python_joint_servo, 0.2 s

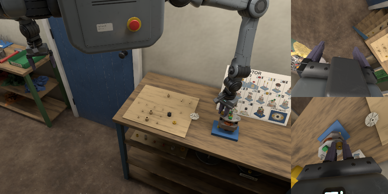R joints -4 82 -100 91 14 -10 153, -36 -549 149, 1 0 -100, 89 45 0, 22. L joints 77 80 -100 124 -71 -15 131, 318 388 384, 0 0 -100, 0 -100 0, 94. Torso joints 767. Base. Camera -754 51 995, 74 -16 -66, -22 -98 -1
right.servo_j([-0.061, 1.426, -1.749, 1.594, 0.247, -0.172, 2.663])
right.gripper.move(0.022)
left.servo_j([1.337, 1.399, -1.749, 2.160, -1.247, -0.256, 2.292])
left.gripper.move(0.094)
torso.move(0.767)
base.move(0.000, 0.000, 0.000)

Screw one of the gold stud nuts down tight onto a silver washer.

right.servo_j([-0.065, 1.425, -1.748, 1.592, 0.250, -0.170, 2.670])
right.gripper.move(0.031)
